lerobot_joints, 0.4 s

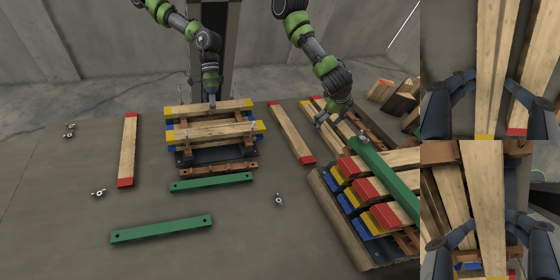R joints -37 -23 105 -29 -52 -131, 329 -90 96, -1 -1 -100, -100 1 1, 46, tips 0 -32 145, 12 31 146, -12 31 146. L joints 14 5 66 -43 -67 -88, 452 385 28, 0 0 -100, 0 100 0, 48, tips 0 33 145, 12 -32 146, -12 -32 146. Torso joints 825. Base. Camera 965 -223 629, -64 14 -75, 19 98 3
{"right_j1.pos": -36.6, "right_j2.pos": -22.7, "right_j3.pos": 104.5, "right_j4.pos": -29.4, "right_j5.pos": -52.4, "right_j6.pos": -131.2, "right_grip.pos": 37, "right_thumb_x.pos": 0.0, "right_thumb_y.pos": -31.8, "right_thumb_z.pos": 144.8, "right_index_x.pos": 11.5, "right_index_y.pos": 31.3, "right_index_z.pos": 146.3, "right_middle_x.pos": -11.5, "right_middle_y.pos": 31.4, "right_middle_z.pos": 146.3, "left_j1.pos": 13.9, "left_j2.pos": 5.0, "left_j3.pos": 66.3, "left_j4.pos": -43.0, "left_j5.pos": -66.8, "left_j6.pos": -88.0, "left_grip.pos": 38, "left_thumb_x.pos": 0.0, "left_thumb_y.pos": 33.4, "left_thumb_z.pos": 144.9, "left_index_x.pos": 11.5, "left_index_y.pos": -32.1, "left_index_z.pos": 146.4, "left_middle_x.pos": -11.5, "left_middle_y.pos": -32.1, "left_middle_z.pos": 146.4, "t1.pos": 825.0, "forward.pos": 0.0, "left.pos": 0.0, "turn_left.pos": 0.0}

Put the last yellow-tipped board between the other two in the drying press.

{"right_j1.pos": -36.7, "right_j2.pos": -22.7, "right_j3.pos": 104.3, "right_j4.pos": -29.6, "right_j5.pos": -52.3, "right_j6.pos": -130.9, "right_grip.pos": 43, "right_thumb_x.pos": 0.0, "right_thumb_y.pos": -35.8, "right_thumb_z.pos": 144.8, "right_index_x.pos": 11.5, "right_index_y.pos": 35.8, "right_index_z.pos": 146.3, "right_middle_x.pos": -11.5, "right_middle_y.pos": 36.0, "right_middle_z.pos": 146.3, "left_j1.pos": 14.0, "left_j2.pos": 5.0, "left_j3.pos": 66.1, "left_j4.pos": -43.0, "left_j5.pos": -66.7, "left_j6.pos": -88.0, "left_grip.pos": 25, "left_thumb_x.pos": 0.0, "left_thumb_y.pos": 24.4, "left_thumb_z.pos": 143.6, "left_index_x.pos": 11.5, "left_index_y.pos": -24.2, "left_index_z.pos": 145.1, "left_middle_x.pos": -11.5, "left_middle_y.pos": -24.3, "left_middle_z.pos": 145.0, "t1.pos": 824.8, "forward.pos": -0.1, "left.pos": 0.2, "turn_left.pos": 0.0}
